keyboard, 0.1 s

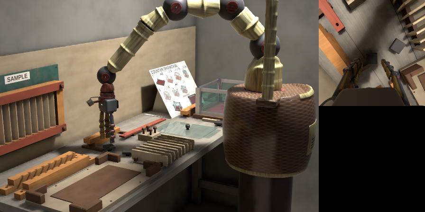R -232 637 1953, 0 100 0, 50 0 -87, 64. Base. Camera 1556, 0 25 97, 100 1 0

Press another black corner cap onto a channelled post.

-
